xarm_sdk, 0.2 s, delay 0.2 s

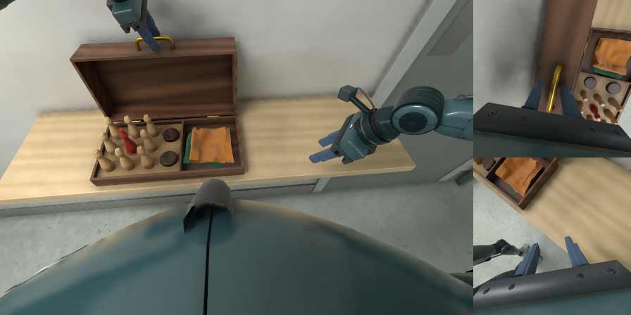R 402 -238 980, 31 39 -87, 77 -63 -1, 50. L 688 153 1124, 31 -18 -94, -95 2 -31, 34. Base. Head -5 55. Camera 101 -6 1406, 57 -5 -82, -9 -100 0
right.set_servo_cartesian([402.2, -238.2, 980.2, -179.4, -29.8, 50.5])
right.set_gripper_position(387)
left.set_servo_cartesian([687.8, 153.4, 1124.3, -161.5, -9.5, -94.3])
left.set_gripper_position(265)
base.move(0.0, 0.0, 0.0)
head.move(-5.1, 55.0)

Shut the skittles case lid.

right.set_servo_cartesian([402.1, -238.2, 980.3, -179.4, -29.8, 50.5])
left.set_servo_cartesian([687.9, 153.0, 1123.6, -161.5, -10.0, -94.3])
left.set_gripper_position(103)
base.move(0.2, 0.0, 0.0)
